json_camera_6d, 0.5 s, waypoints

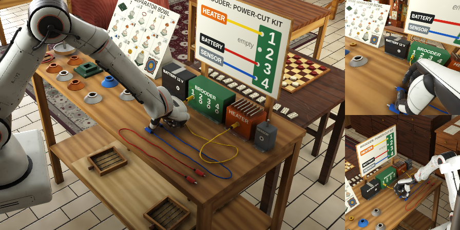R -45 34 1561, -29 57 77, 68 -44 58, 10, tips 24 44 154, 25 90 156, 9 62 105, -14 57 94, -31 55 85. Base. Camera 951, 0 -81 -59
{"arm": {"position": [-0.045, 0.034, 1.561], "rotation": [-0.668, -0.697, 0.260, 0.683, -0.437, 0.585], "gripper": 0.010, "thumb": [0.024, 0.044, 0.154], "index": [0.025, 0.090, 0.156], "middle": [0.009, 0.062, 0.105], "ring": [-0.014, 0.057, 0.094], "little": [-0.031, 0.055, 0.085]}, "base": [0.000, 0.000, 0.000]}

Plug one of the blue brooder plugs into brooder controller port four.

{"arm": {"position": [-0.045, 0.042, 1.567], "rotation": [-0.669, -0.696, 0.263, 0.685, -0.439, 0.581], "gripper": 0.011, "thumb": [0.024, 0.043, 0.155], "index": [0.025, 0.089, 0.156], "middle": [0.009, 0.063, 0.105], "ring": [-0.014, 0.057, 0.093], "little": [-0.030, 0.056, 0.083]}, "base": [0.000, 0.000, 0.000]}
